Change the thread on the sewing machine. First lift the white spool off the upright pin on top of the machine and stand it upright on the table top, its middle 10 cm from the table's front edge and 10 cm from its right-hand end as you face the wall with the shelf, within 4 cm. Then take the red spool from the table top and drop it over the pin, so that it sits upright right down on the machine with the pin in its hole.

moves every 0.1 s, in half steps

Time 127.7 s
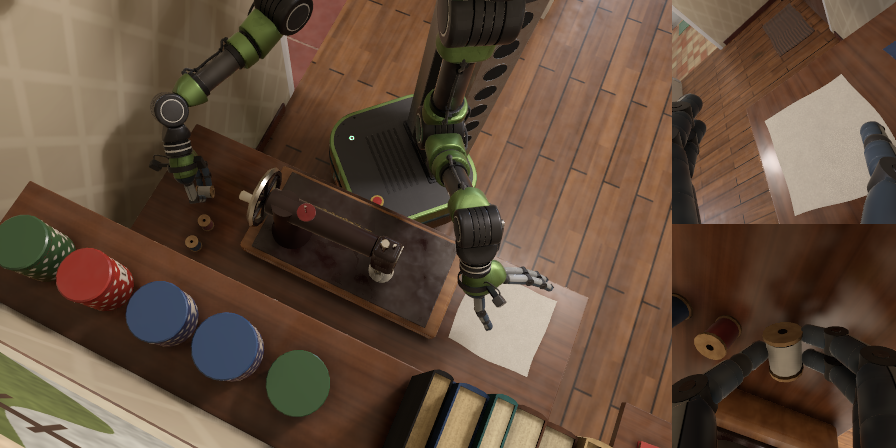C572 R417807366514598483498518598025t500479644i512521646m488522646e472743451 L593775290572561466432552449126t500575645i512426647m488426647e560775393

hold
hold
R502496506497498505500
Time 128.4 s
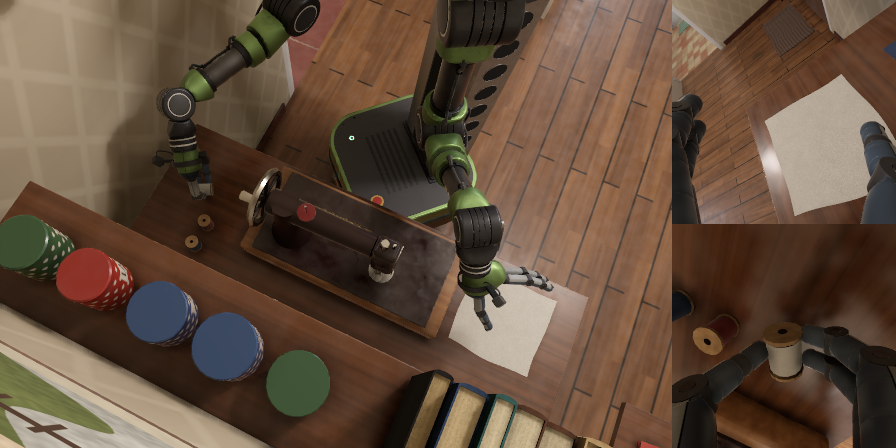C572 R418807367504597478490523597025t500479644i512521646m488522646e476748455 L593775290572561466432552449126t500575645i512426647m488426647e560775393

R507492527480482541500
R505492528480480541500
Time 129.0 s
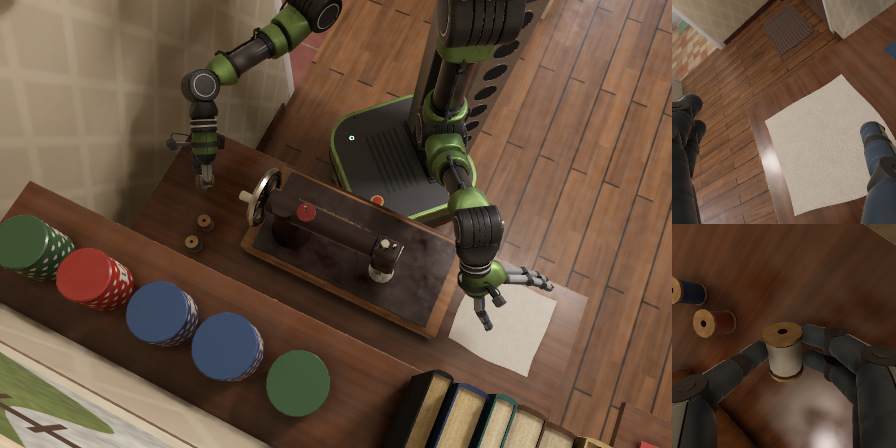C572 R418805373477589460466531589025t500479644i512521646m488522646e488762468 L593775290572561466432552449126t500575645i512426647m488426647e560775393

R506500530479480543500
R506500530481480542500
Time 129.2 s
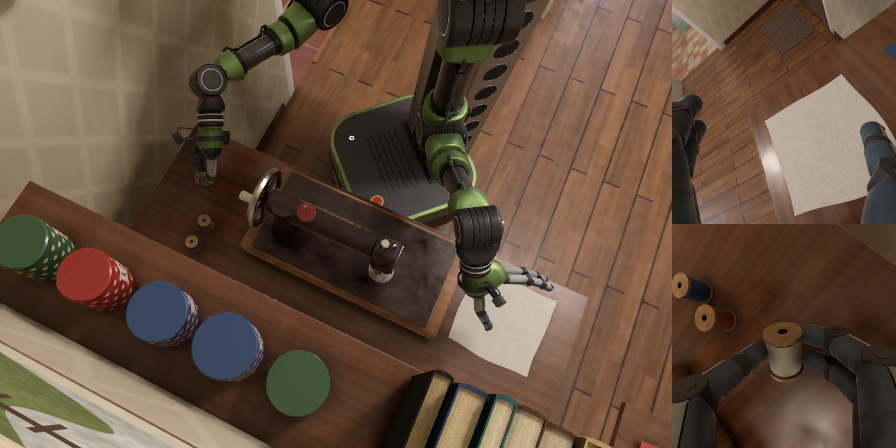C572 R418805375469583454457531585025t500479644i512521646m488522646e492765472 L593775290572561466432552449126t500575645i512426647m488426647e560775393

R503502528480480541500
R503504528480480541500
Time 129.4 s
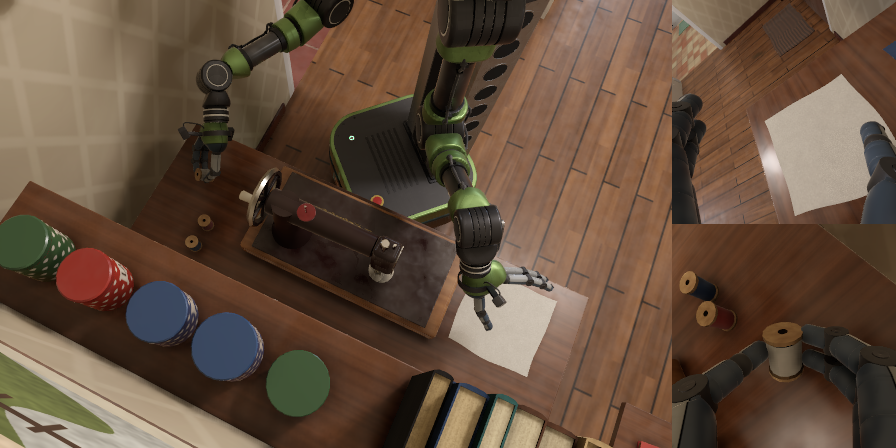C572 R418805377463576447449531580025t500479644i512521646m488522646e495767476 L593775290572561466431552449126t500575645i512426647m488426647e560775393

R503506528478480541500
R503506528479480543500
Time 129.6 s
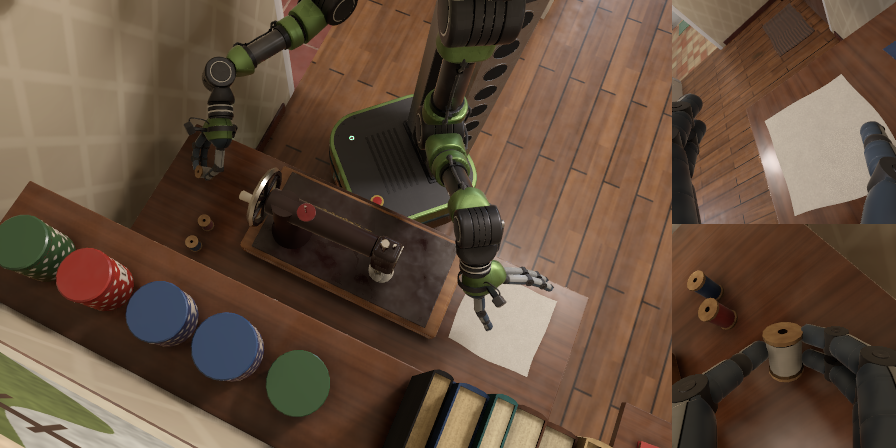C572 R418806379458569441441529576025t500479644i512521646m488522646e498769479 L593775290572561466432552449126t500575645i512426647m488426647e560775393

R503508528479480543500
R503508528479480543500
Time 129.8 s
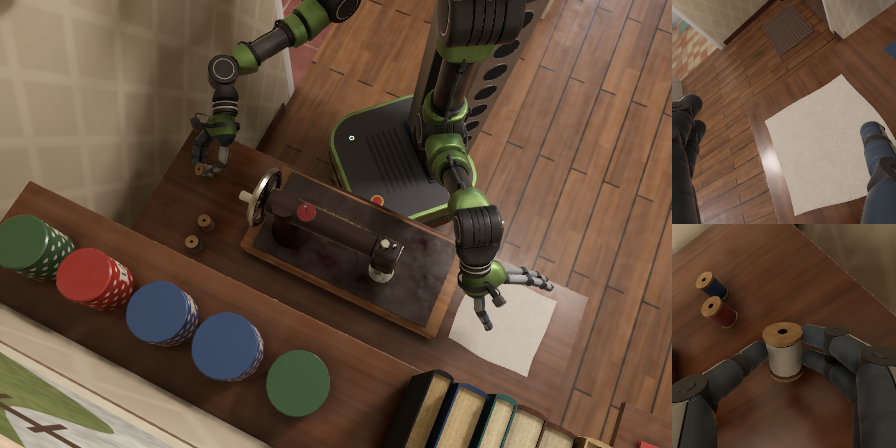C572 R418806381454560435434526571025t500479644i512521646m488522646e500770482 L593775290572561466431552449126t500575645i512426647m488426647e560775393

R503510528479480543500
R503510528479480543500
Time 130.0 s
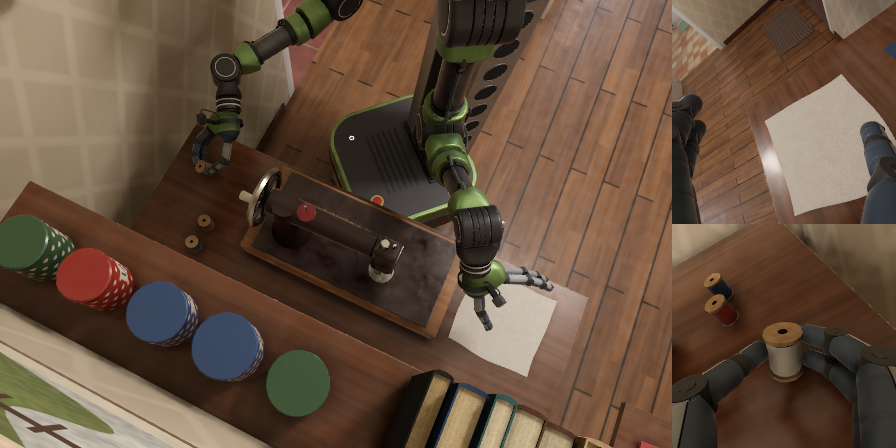C572 R418807383451550429427522565025t500479644i512521646m488522646e502771484 L593775290572561466431552449126t500575645i512426647m488426647e560775393

R501512529479480543500
R501514529479480543500
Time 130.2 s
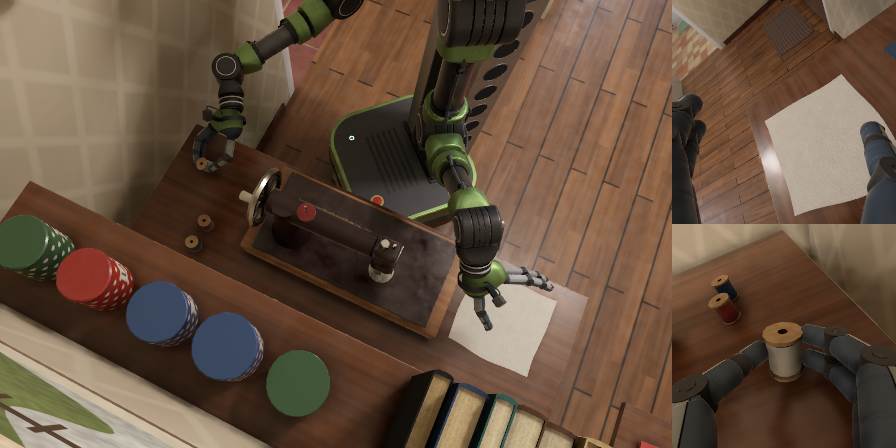C572 R418808385450540423422517560025t500479644i512521646m488522646e503771486 L593775290572561466431552449126t500575645i512426647m488426647e560775393

R501514527479480543500
R500516525480480541500
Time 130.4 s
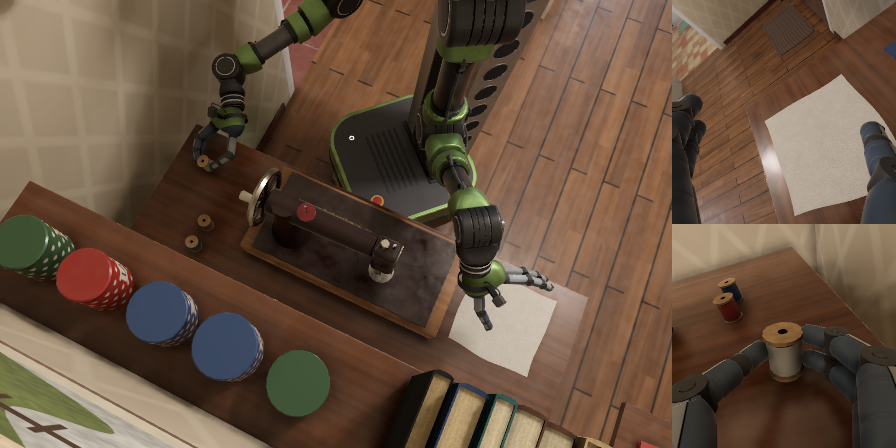C572 R418809387450530418417511555025t500479644i512521646m488522646e502772487 L593775290572561466431552449126t500575645i512426647m488426647e560775393

R500514525481480538500
R501512521486484532500
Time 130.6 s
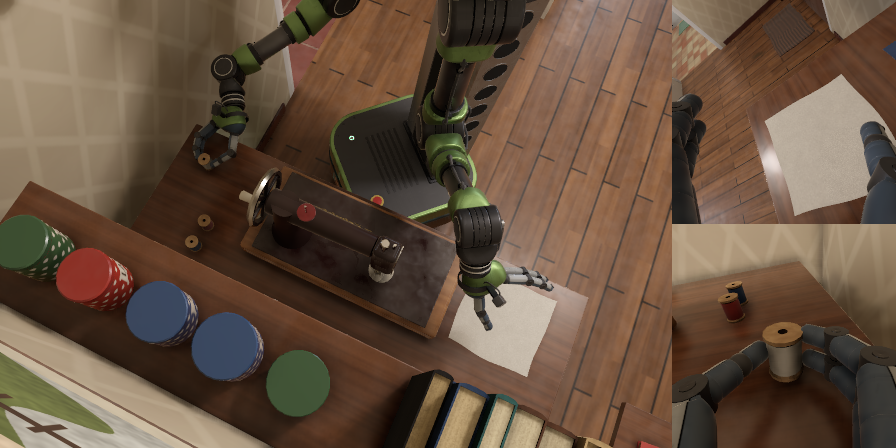C572 R418810389452520414413505550025t500479644i512521646m488522646e500771486 L593775290572561466431552449126t500575645i512426647m488426647e560775393

R501508516489488525500
R501504510492494515500
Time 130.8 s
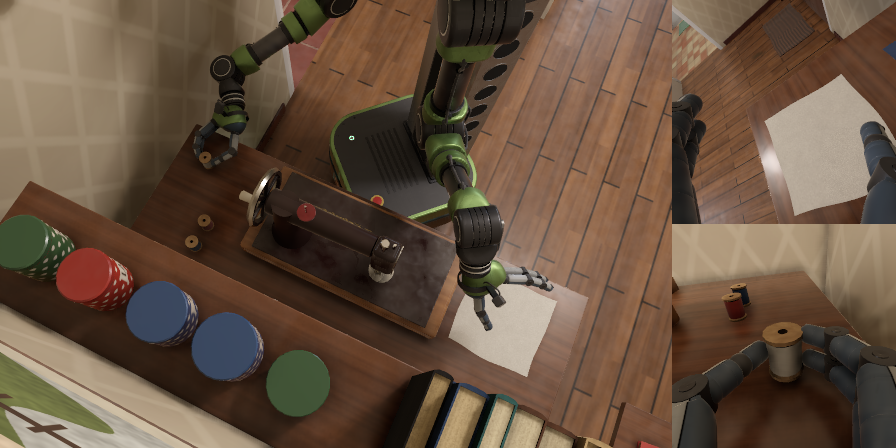C572 R418811390454515412412500547025t500479644i512521646m488522646e499771486 L593775290572561466431552449126t500575645i512426647m488426647e560775393

R502500506t500507498i500494498
hold
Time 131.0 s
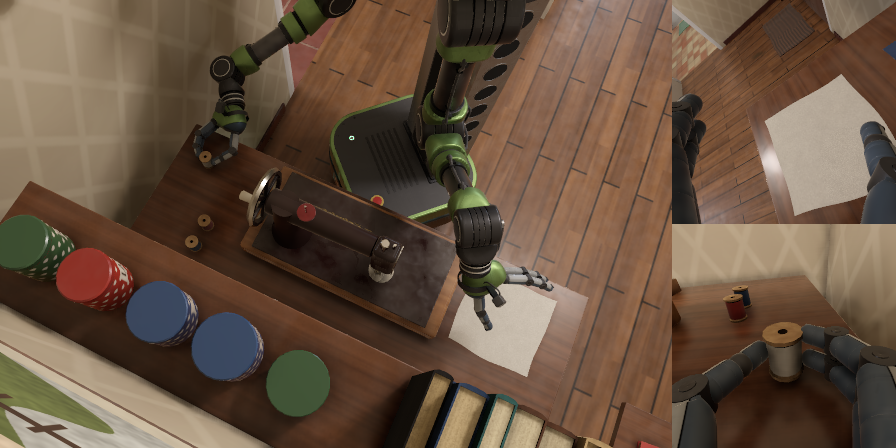C572 R418811390454512412411499546025t500479644i512521646m488522646e498770486 L593775290572561466431552449126t500575645i512426647m488426647e560775393

hold
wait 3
R500500500
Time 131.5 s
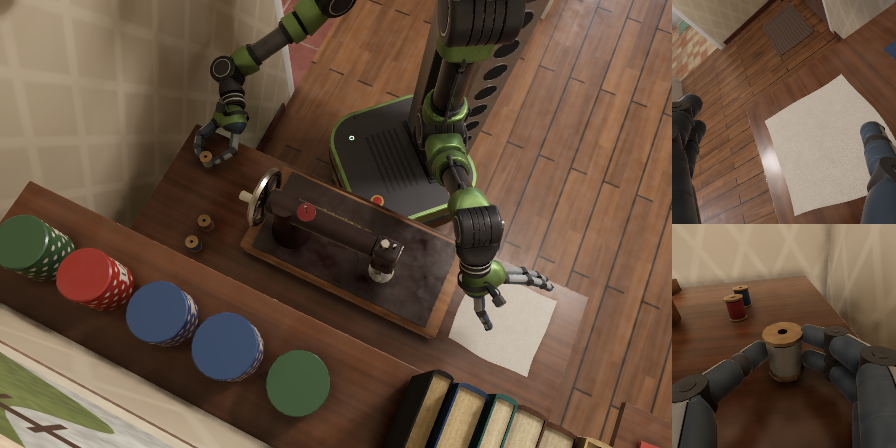C572 R418811390454512412411499546025t500479644i512521646m488522646e498770486 L593775290572561466432552449126t500575645i512426647m488426647e560775393

hold
R500500500
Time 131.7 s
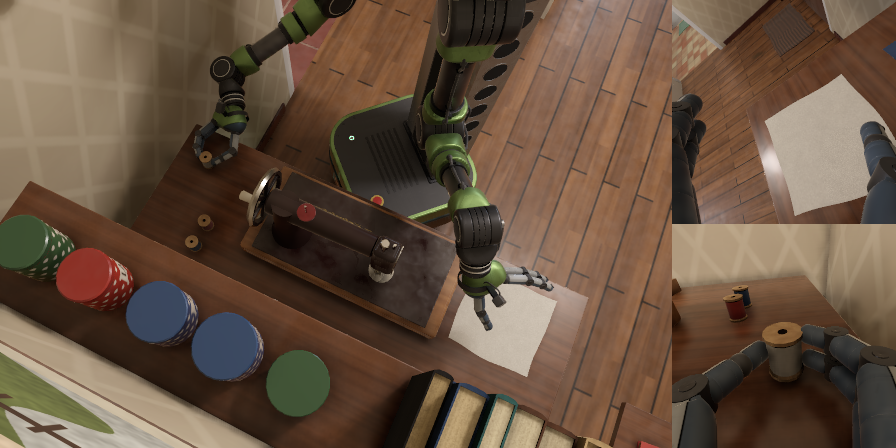C572 R418811390454512412411499546025t500479644i512521646m488522646e498770486 L593775290572561466431552449126t500575645i512426647m488426647e560775393

hold
hold
R501506502
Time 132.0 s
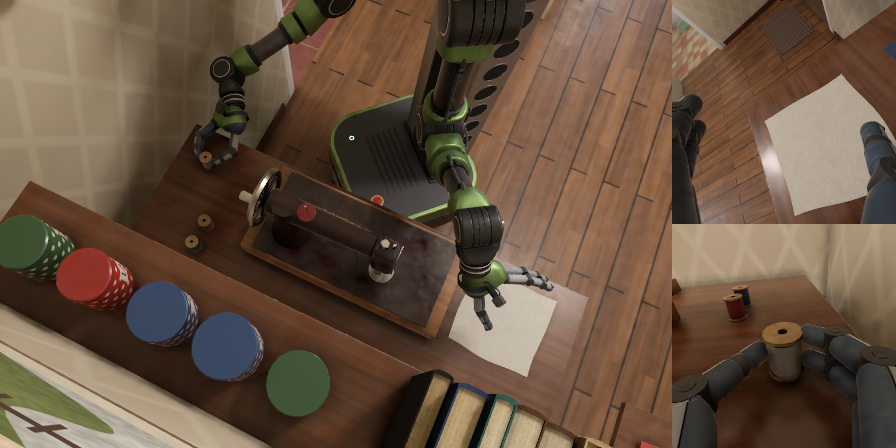C572 R418811390454512412411499546025t500479644i512521646m488522646e498770486 L593775290572561466431552449126t500575645i512426647m488426647e560775393

R501512502502500499500
R501516502
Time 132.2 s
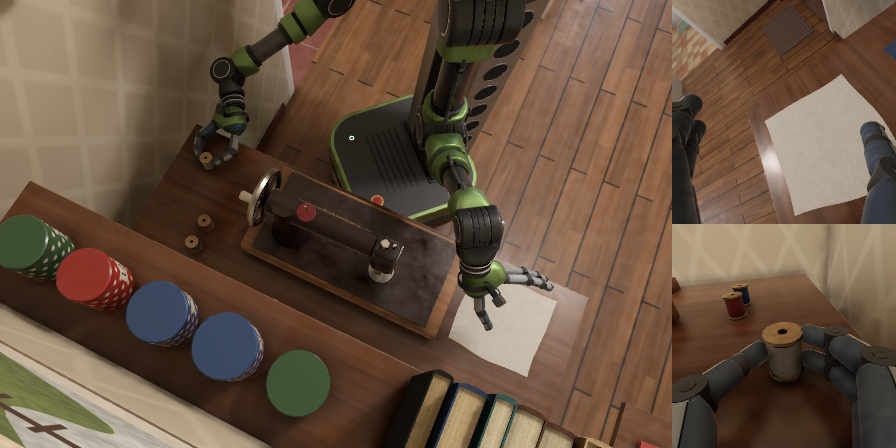C572 R418812390454513412411499546025t500479644i512521646m488522646e497770486 L593775290572561466431552449126t500575645i512426647m488426647e560775393

R501518502t500505499i500496499m500497500
Rt500502500i500499500m500499500
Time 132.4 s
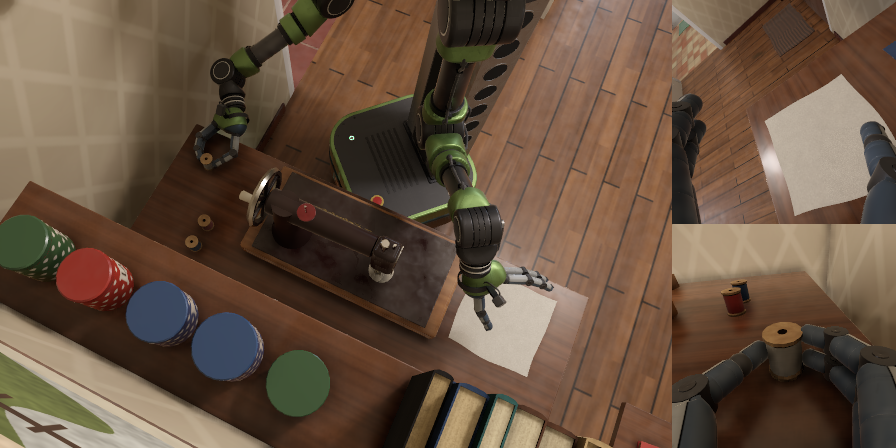C572 R418814390454513412411499546025t500479645i512521646m488522646e497770485 L593775290572561466431552449126t500575645i512426647m488426647e560775393

Rt500499500i500501500m500501500
Rt500498500i500502500m500502500
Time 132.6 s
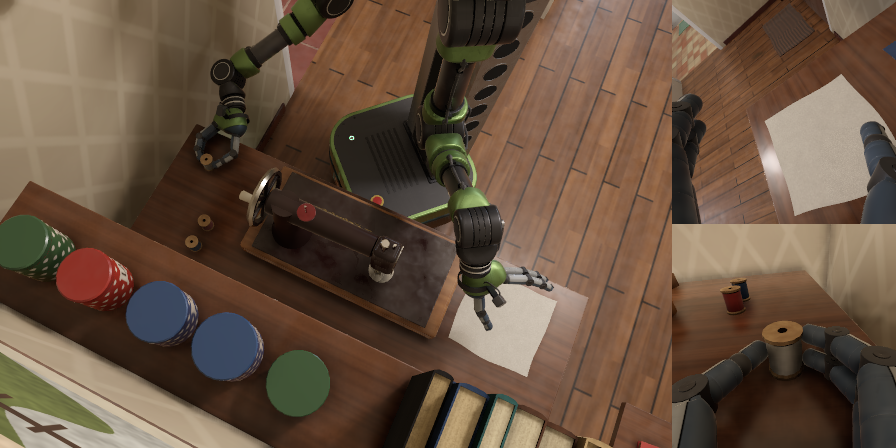C572 R418814390454513412411499546027t500478645i512522646m488523646e496770485 L593775290572561466431552449126t500575645i512426647m488426647e560775393

Rt500497500i500503500m500503500
Rt500496500i500504500m500505500
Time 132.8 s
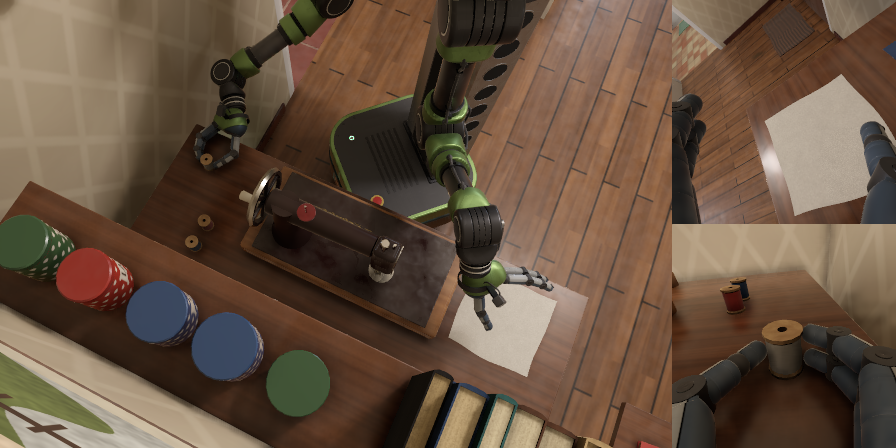C572 R418814390454513412411499546031t500476645i512524646m488524646e496770485 L593775290572561466431552449126t500575645i512426647m488426647e560775393

Rt500493500i500506500m500506500
Rt500494500i500506500
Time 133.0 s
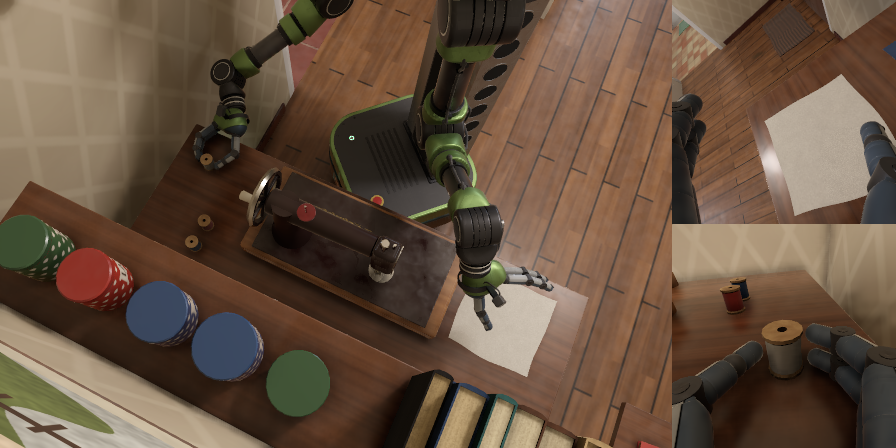C572 R418814390454513412411499546038t500472645i512527646m488528646e496770485 L593775290572561466432552449126t500575645i512426647m488426647e560775393

Rt500495500
hold
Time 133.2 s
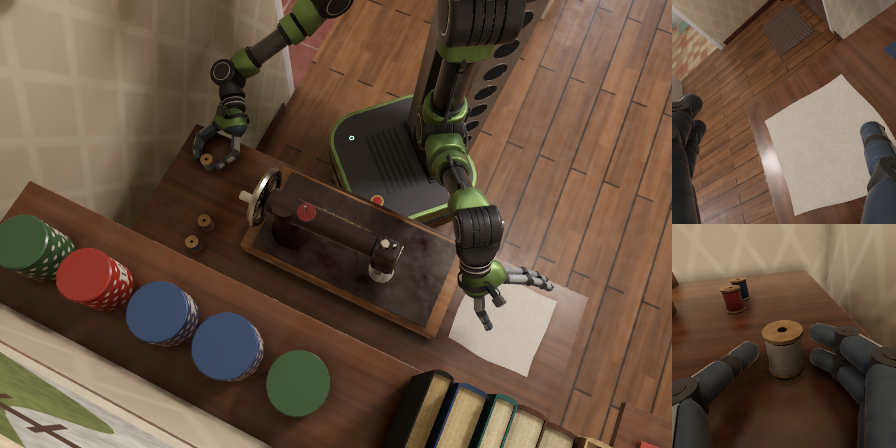C572 R418814390454513412411499546043t500469645i512530646m488530646e496770485 L593775290572561466431552449126t500575645i512426647m488426647e560775393

R501496502m500501500
R501484502
R502466499t500500501
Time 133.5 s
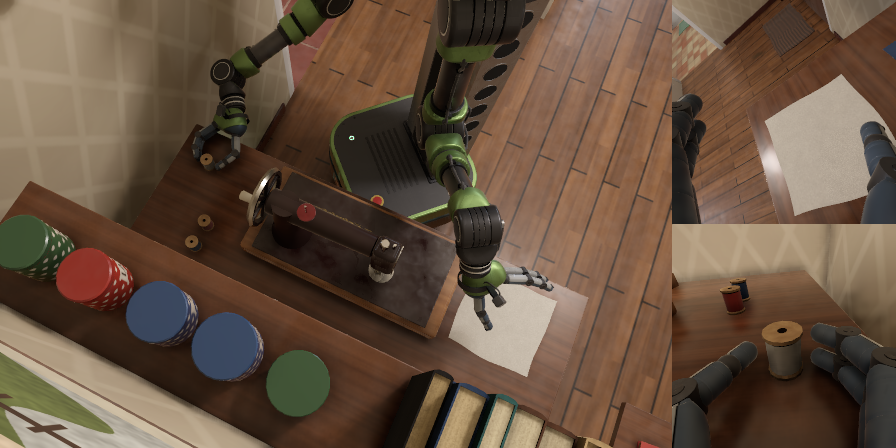C572 R418814390454513412411499546044t500469645i512530646m488530646e496770485 L593775290572561466432552449126t500575645i512426647m488426647e560775393

R505436490
R509418478502500499500t500497500i500503500m500503500
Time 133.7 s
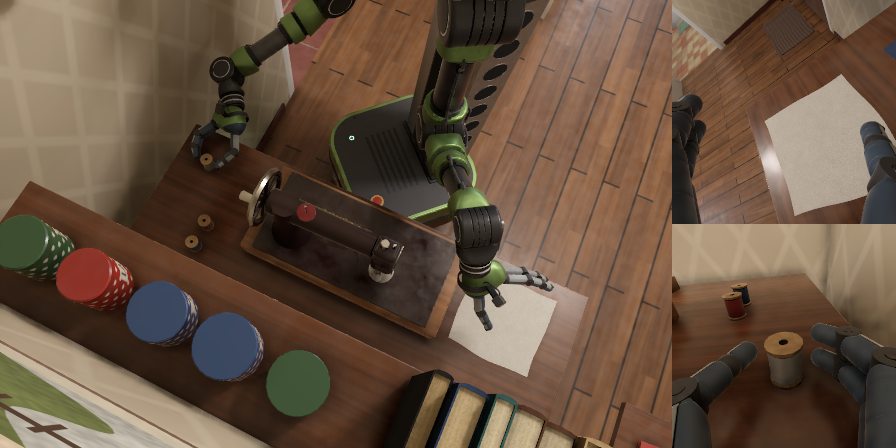C572 R418810389454514412411499546044t500469645i512530646m488530646e498770486 L593775290572561466432552449126t500575645i512426647m488426647e560775393

R514428455512502492500t500497500
R520454434525506485500
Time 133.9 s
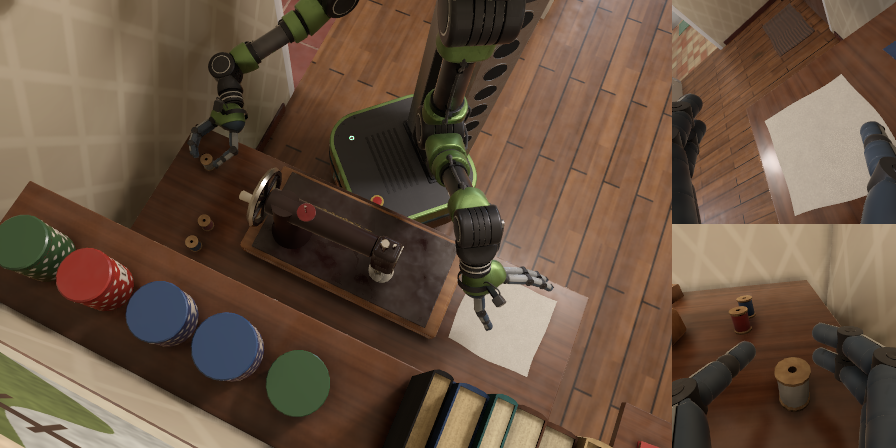C572 R419803387454515413411499546048t500467645i512532646m488532646e500771486 L593775290572561466432552449126t500575645i512426647m488426647e560775393

R525484411533510478500
R531502397539512476500
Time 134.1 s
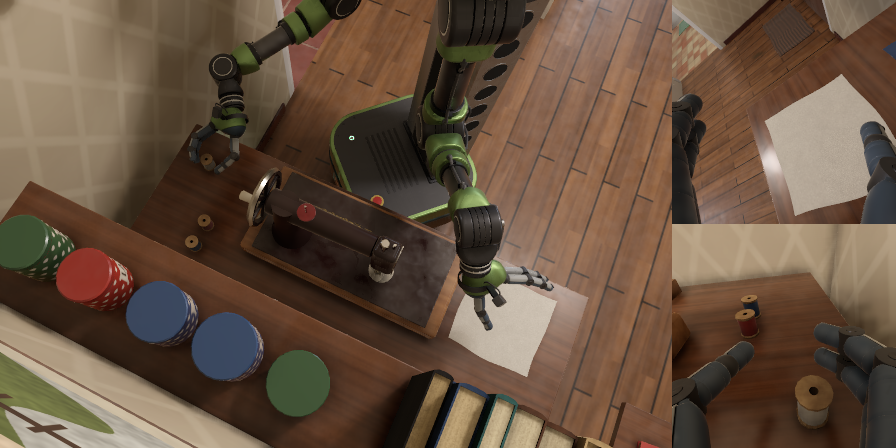C572 R421802380453526415412500548050t500466645i512533646m488533646e501771485 L593775290572561466432552449126t500575645i512426647m488426647e560775393

R531510390539512476500
R532512394535510480500
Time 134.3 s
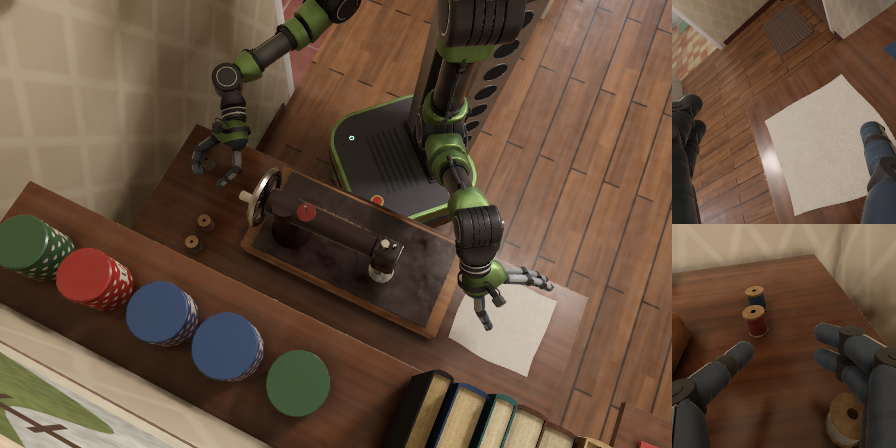C572 R423803372453538420414500551050t500466645i512533646m488533646e500770480 L593775290572561466432552449126t500575645i512426647m488426647e560775393

R526512413530508482500
R521508436521506487500
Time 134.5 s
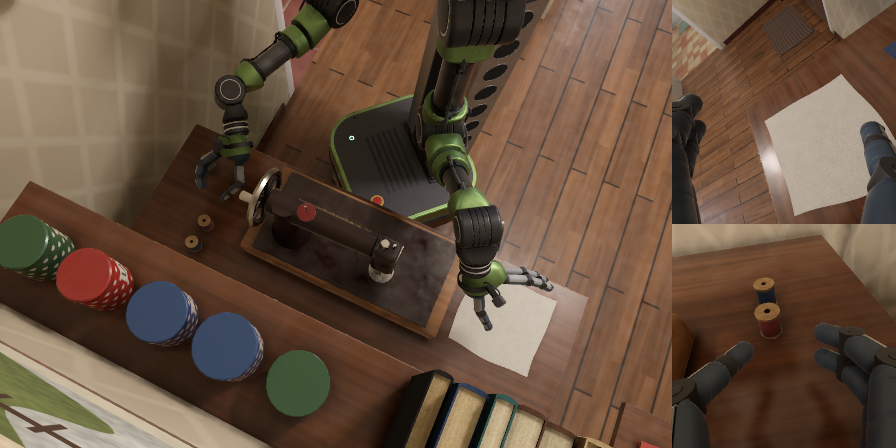C572 R425805364453547425415500553050t500466645i512533646m488533646e498768475 L593775290572561466431552449126t500575645i512426647m488426647e560775393

R513504462514504491500
hold
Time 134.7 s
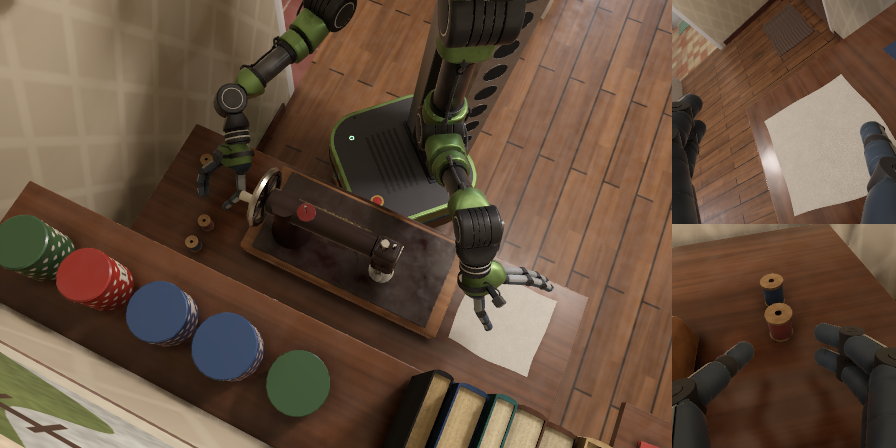C572 R427805360453552428416500555050t500466645i512533646m488533646e497767472 L593775290572561466431552449126t500575645i512426647m488426647e560775393

hold
hold
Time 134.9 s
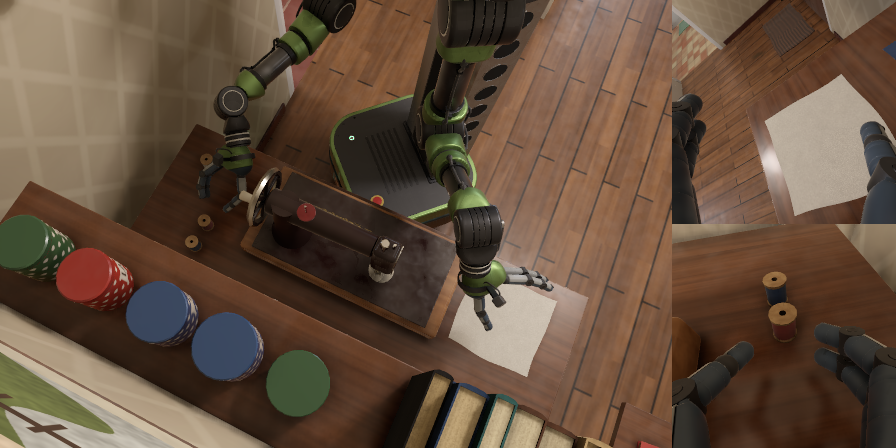C572 R427805359453553429416500555050t500466645i512533646m488533646e497766471 L593775290572561466431552449126t500575645i512426647m488426647e560775393

hold
R496502495t500504500i500497500m500496500
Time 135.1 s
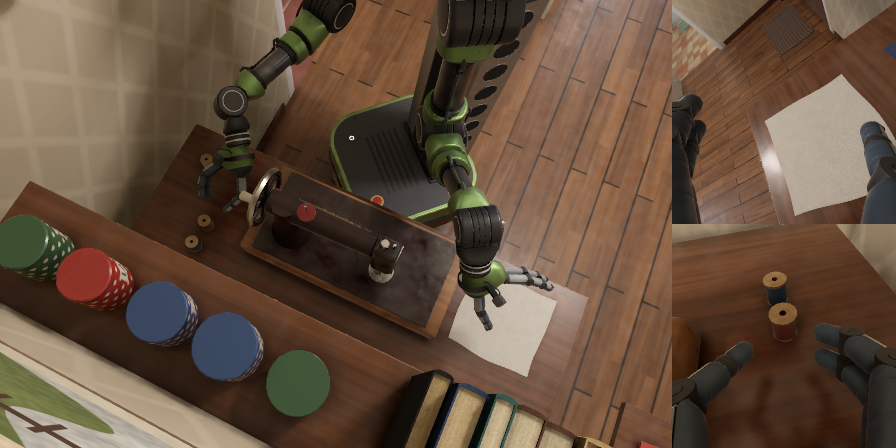C572 R427805359454553429416500555050t500466645i512533646m488533646e496766471 L593775290572561466431552449126t500575645i512426647m488426647e560775393

R492508488t500505500i500496500
R483516476m500496500
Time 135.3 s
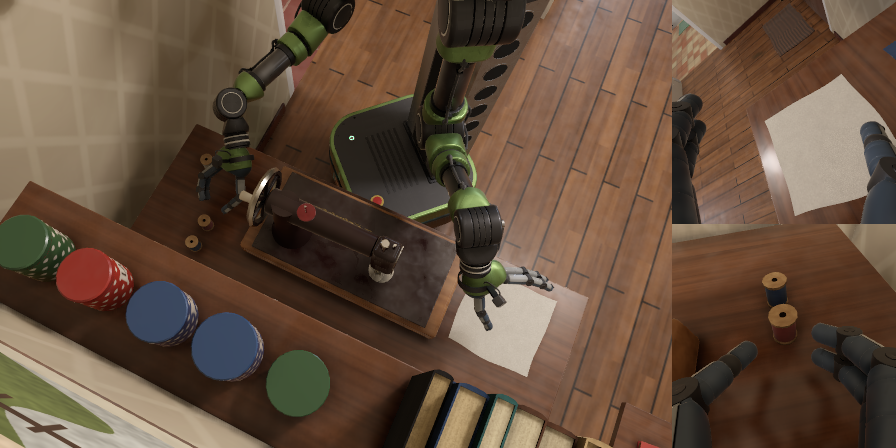C572 R426806357454553429416500555043t500469646i512530646m488530646e496766470 L593775290572561466431552449126t500575645i512426647m488426647e560775393

R476524468498500501500m500498500
R472528461t500506499i500496500m500496500
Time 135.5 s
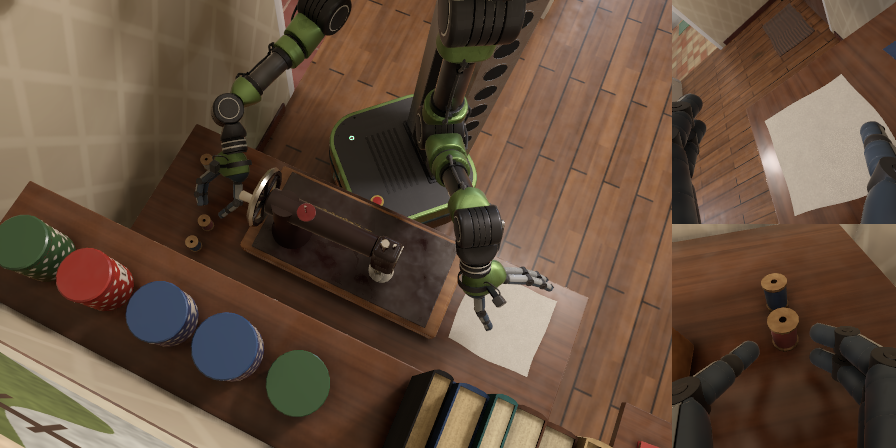C572 R424808355454553429416500555041t500471645i512529646m488529646e494764468 L593775290572561466431552449126t500575645i512426647m488426647e560775393

R471530459t500502499i500499500m500499500
R477526463t500499500
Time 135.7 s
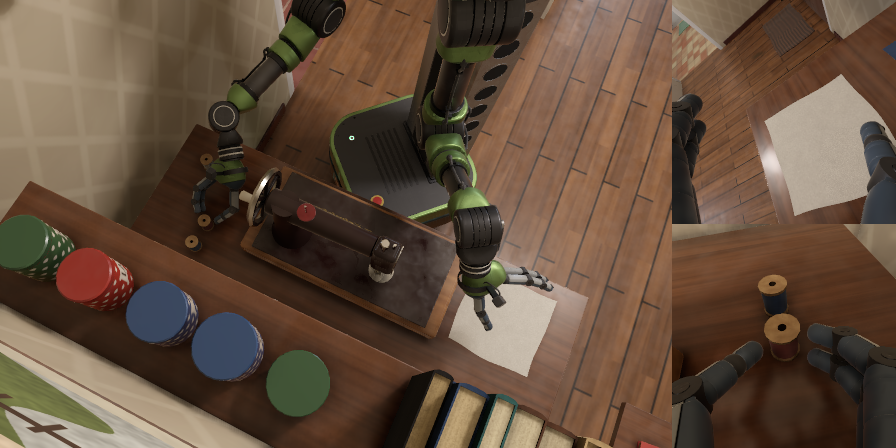C572 R422811351453553429416500555037t500473645i512528646m488527646e490761464 L593775290572561466431552449126t500575645i512426647m488426647e560775393

R482518472
R490510484
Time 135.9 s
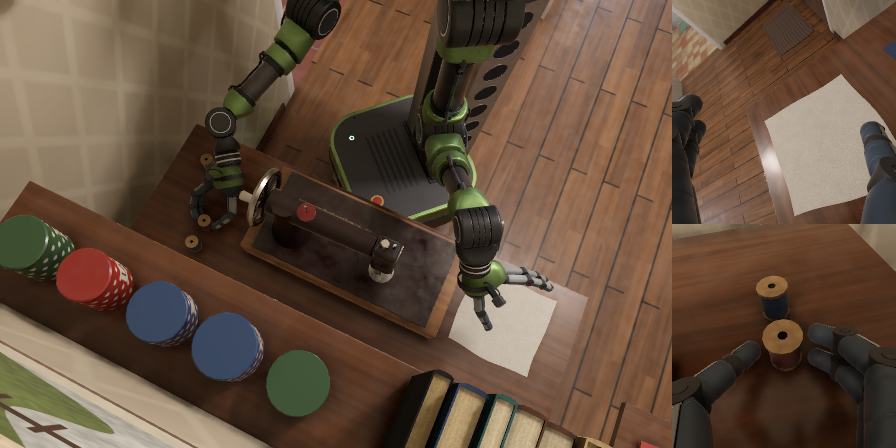C572 R420813349453553429416500555039t500471645i512528646m488527646e487758460 L593775290572561466431552449126t500575645i512426647m488426647e560775393

hold
hold
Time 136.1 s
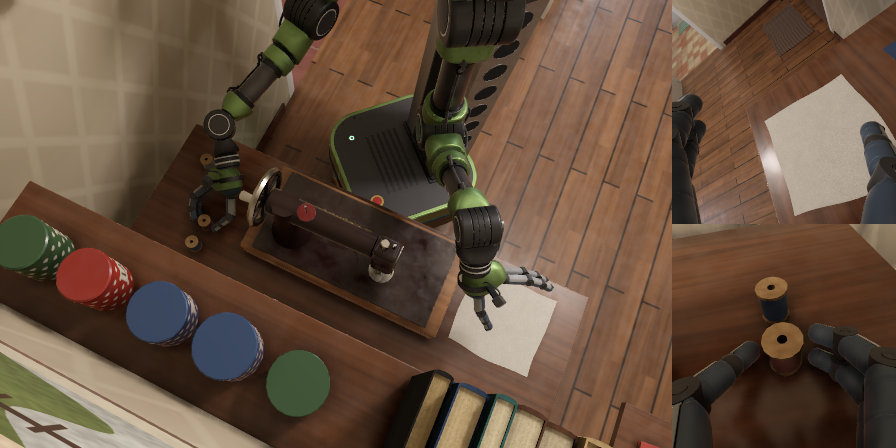C572 R420813348453553429416500555040t500471645i512528646m488528646e486757459 L593775290572561466431552449126t500575645i512426647m488426647e560775393

Rt500504500i500497500m500496500
Ri500496500
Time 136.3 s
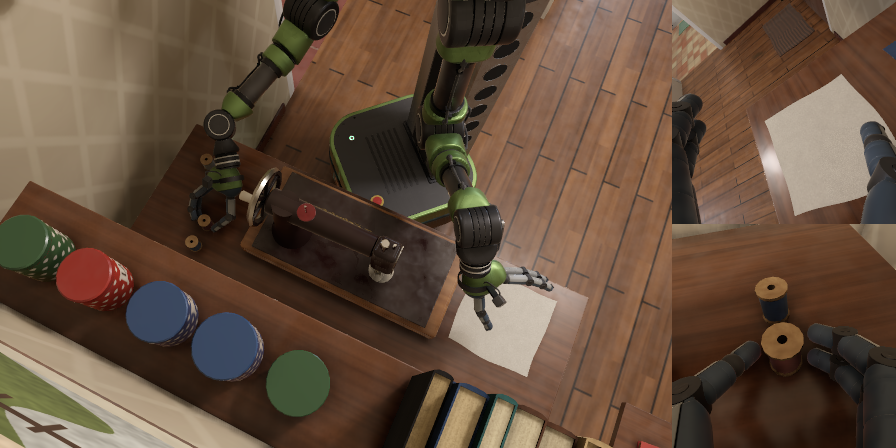C572 R420813348453553429416500555036t500473645i512527646m488526646e486757459 L593775290572561466431552449126t500575645i512426647m488426647e560775393

Rt500504500m500496500
Rt500504500i500496500m500496500
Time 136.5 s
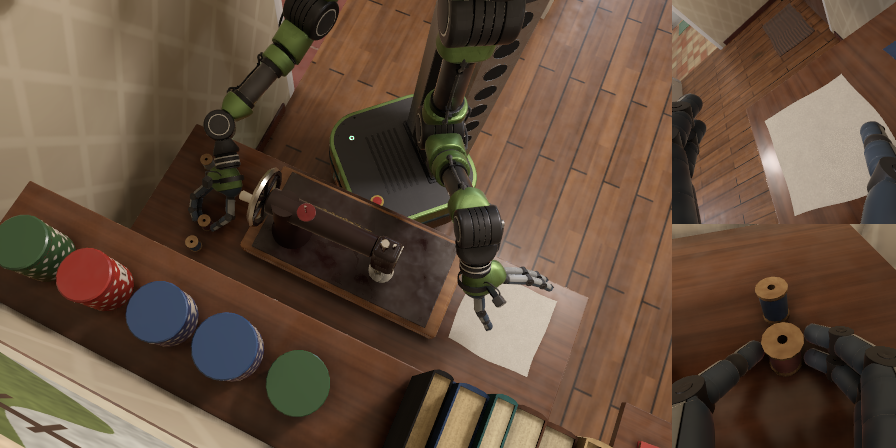C572 R420813348453553429416500555032t500475645i512525646m488524646e486757459 L593775290572561466431552449126t500575645i512426647m488426647e560775393

Rt500504500i500496500m500496500
Rt500504500m500496500
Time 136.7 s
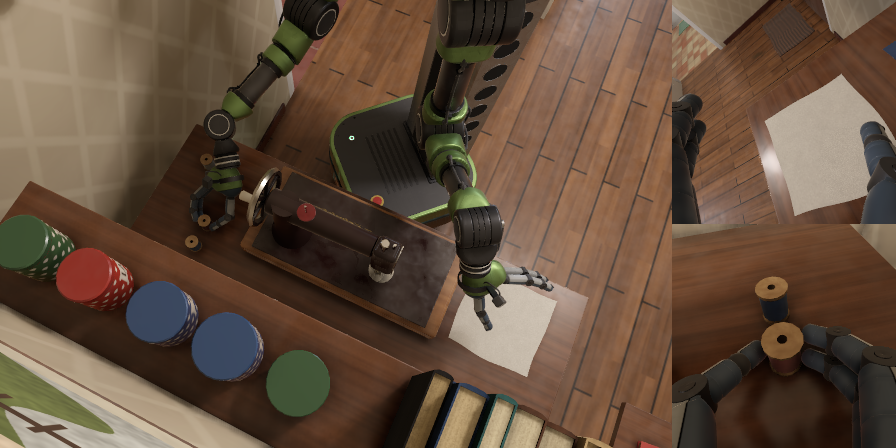C572 R420813348453553429416500555027t500478645i512522646m488522646e486757459 L593775290572561466431552449126t500575645i512426647m488426647e560775393

Rt500504500i500496500m500496500
Rt500499500i500496501m500501500
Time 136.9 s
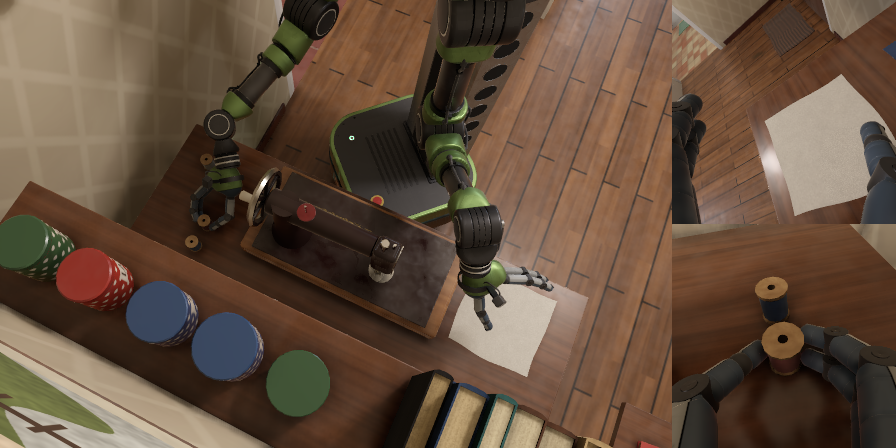C572 R420813348453553429416500555025t500478646i512521646m488521647e486757459 L593775290572561466431552449126t500575645i512426647m488426647e560775393

hold
Rt500504499i500500499m500497499
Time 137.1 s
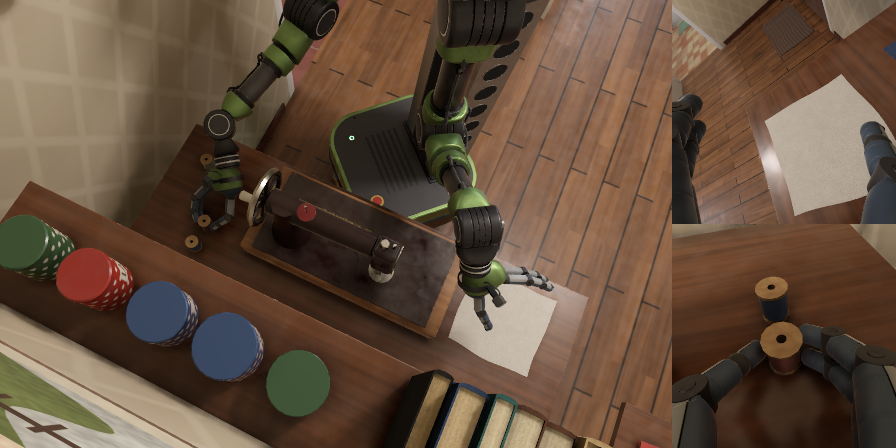C572 R420813348453553429416500555027t500477646i512519647m488522647e486757459 L593775290572561466431552449126t500575645i512426647m488426647e560775393

Rt500508498i500499499m500494499
Rt500511497i500496498m500492498
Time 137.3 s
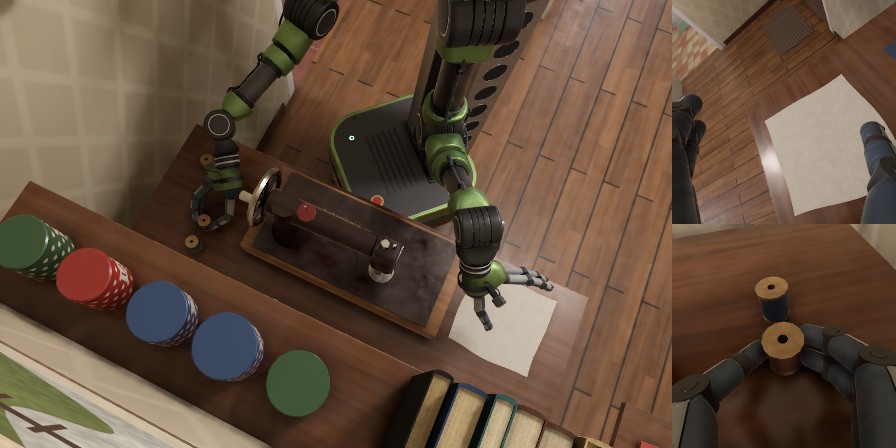C572 R420813348453553429416500555024t500479645i512520646m488521647e486757459 L593775290572561466431552449126t500575645i512426647m488426647e560775393

Rt500509497i500494498
R501488502
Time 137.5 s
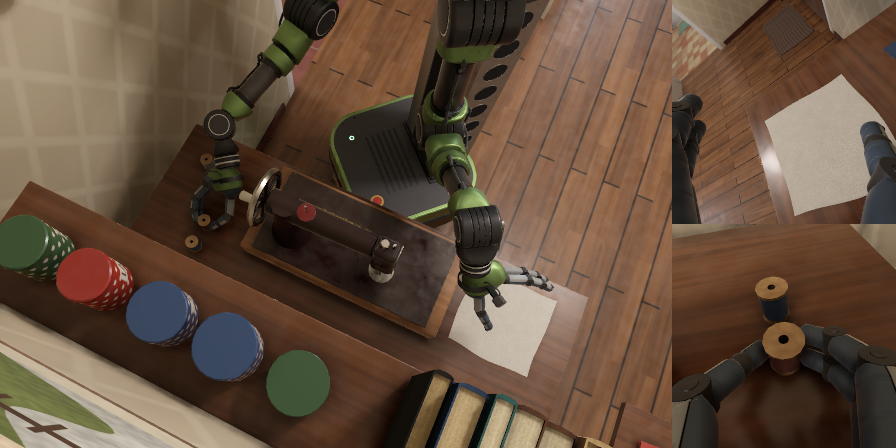C572 R420813348453553429416500555023t500480645i512520646m488521647e486757459 L593775290572561466431552449126t500575645i512426647m488426647e560775393

R501478504
R501460504
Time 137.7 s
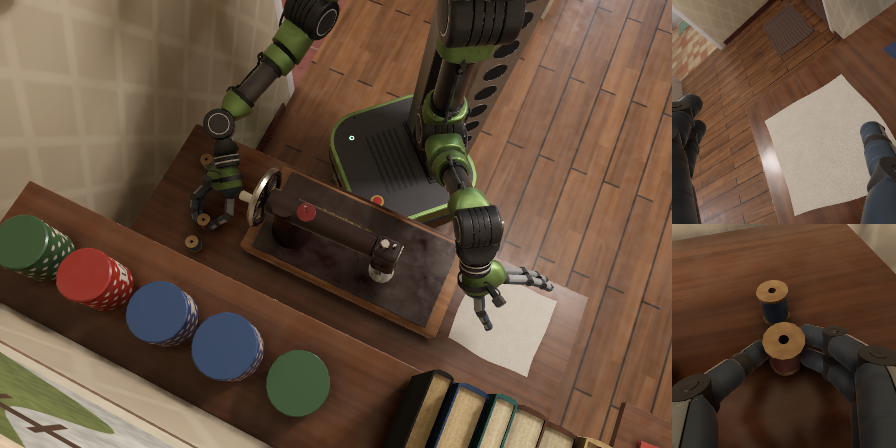C572 R420811348454553429416500555023t500480645i512520646m488521647e486757459 L593775290572561466432552449126t500575645i512426647m488426647e560775393

R501450504
R501448502
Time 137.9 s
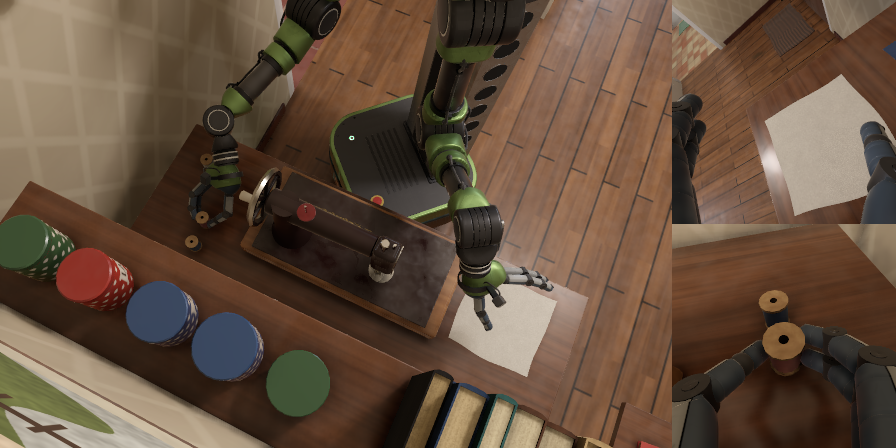C572 R420807348453553429416500555023t500480645i512520646m488521647e487758460 L593775290572561466432552449126t500575645i512426647m488426647e560775393

R501456502
R501472502
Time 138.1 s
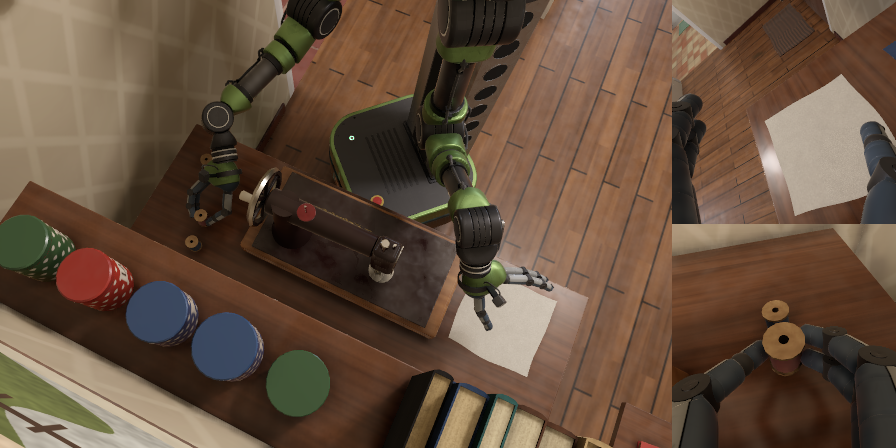C572 R420804348453553429416500555023t500480645i512520646m488521647e488759461 L593775290572561466432552449126t500575645i512426647m488426647e560775393

hold
hold
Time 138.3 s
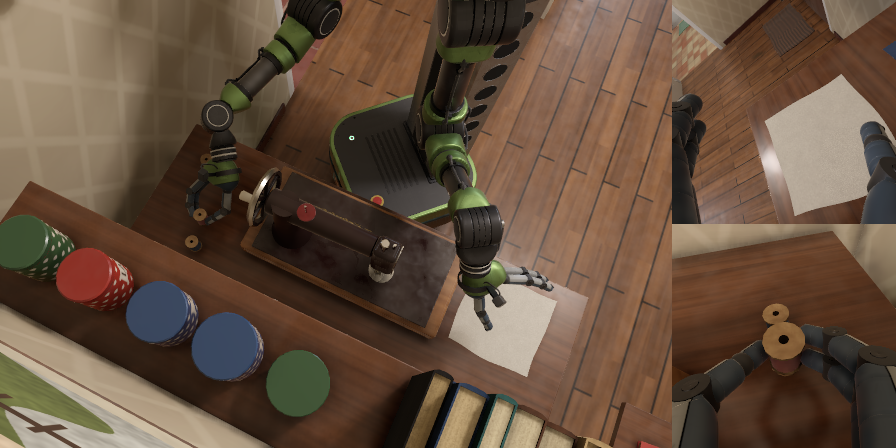C572 R420803348453553429416500555023t500480645i512520646m488521647e488759461 L593775290572561466432552449126t500575645i512426647m488426647e560775393

hold
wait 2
R506482498500498500500
